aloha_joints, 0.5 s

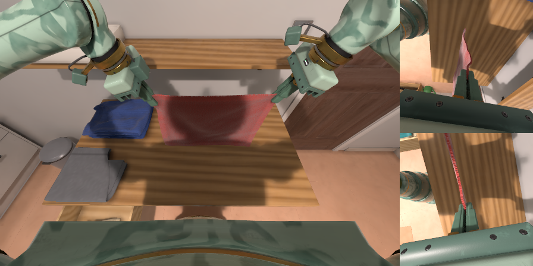R joints 74 55 -51 119 -127 117 -70, 419 -212 1208, 16 31 -94, 99 -2 16, 3. L joints 90 47 -72 120 124 -102 15, 410 129 1204, 15 -31 -94, 99 4 15, 3. Torso joints 447. Base. Head 0 54. Camera 106 0 1474, 58 0 -81, 0 -100 0
[1.571, 0.823, -1.262, 2.096, 2.172, -1.779, 0.270, 0.03, 1.285, 0.966, -0.890, 2.069, -2.216, 2.041, -1.215, 0.03, 0.447, 0.000, 0.000, 0.000, -0.001, 0.950]

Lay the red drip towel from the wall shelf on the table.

[1.627, 0.843, -1.304, 2.134, 2.161, -1.736, 0.271, 0.00, 1.375, 1.013, -0.984, 2.100, -2.134, 1.954, -1.155, 0.00, 0.398, 0.000, 0.000, 0.000, -0.001, 0.950]
